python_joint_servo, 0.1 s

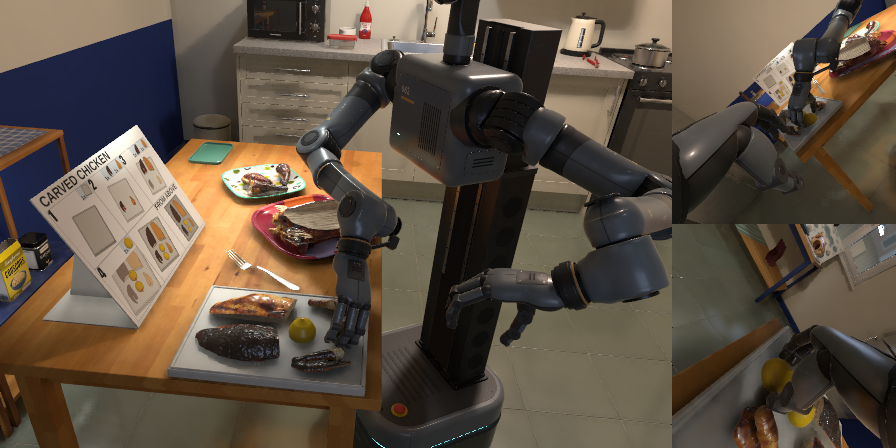R joints 58 -2 -78 83 25 -58 21, 442 298 789, 31 -5 -95, 25 97 3, 55, tips 16 11 123, 27 82 124, 6 82 124, -16 83 121. L joints -49 54 57 114 124 -78 -62, 307 502 921, 21 -22 -95, -67 67 -30, 68, tips 17 -4 124, 27 -89 125, 6 -89 124, -16 -89 121. Torso joints 579. Base. Camera 777 954 1411, -38 -79 -48, -91 40 5
right.servo_j([1.021, -0.030, -1.368, 1.446, 0.429, -1.009, 0.374])
right.gripper.move(0.055)
right.move_thumb(0.016, 0.011, 0.123)
right.move_index(0.027, 0.082, 0.124)
right.move_middle(0.006, 0.082, 0.124)
right.move_ring(-0.016, 0.083, 0.121)
left.servo_j([-0.851, 0.951, 1.002, 1.996, 2.160, -1.362, -1.078])
left.gripper.move(0.068)
left.move_thumb(0.017, -0.004, 0.124)
left.move_index(0.027, -0.089, 0.125)
left.move_middle(0.006, -0.089, 0.124)
left.move_ring(-0.016, -0.089, 0.121)
torso.move(0.579)
base.move(0.000, 0.000, 0.000)

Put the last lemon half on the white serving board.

right.servo_j([1.042, -0.022, -1.382, 1.450, 0.442, -1.001, 0.394])
right.move_thumb(0.017, 0.010, 0.123)
left.servo_j([-0.851, 0.951, 1.003, 1.996, 2.161, -1.363, -1.077])
left.move_thumb(0.017, -0.004, 0.123)
left.move_ring(-0.016, -0.090, 0.121)
